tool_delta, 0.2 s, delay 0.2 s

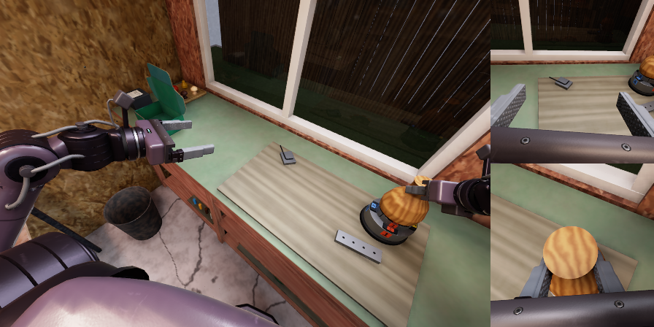R 469 422 287, 11 78 61, 98 0 -18, 45. L -118 295 361, 78 31 54, 58 -3 -81, 110. Base. Camera 632, 0 74 68, 100 0 0

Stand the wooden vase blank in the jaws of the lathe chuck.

R492500500500506500490 L500500500 B500500500
